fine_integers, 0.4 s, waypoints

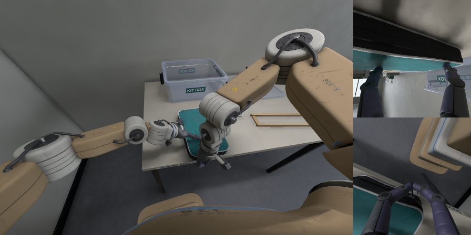R 255 -184 811, -5 -3 -100, -31 95 -1, 0, tips 0 -6 145, 0 6 146. L 424 -184 844, 34 -73 -60, 90 43 0, 126, tips 0 76 145, 0 -74 146. Base. Head -15 48. Camera 100 -19 1322, 65 -17 -74, -26 -97 0
25452,-18387,81080,4880,-30468,309,0,0,-597,14469,0,649,14561,42428,-18392,84447,12193,19310,-6182,12610,0,7607,14537,0,-7444,14635,0,0,0,-2601,8356

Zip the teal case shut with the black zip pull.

25310,-24357,81937,5132,-30252,368,92,0,2292,12420,0,-3475,11284,42323,-18201,83183,12474,19362,-6116,12610,0,7319,14633,0,-7404,14656,-9,58,-8,-2479,8305
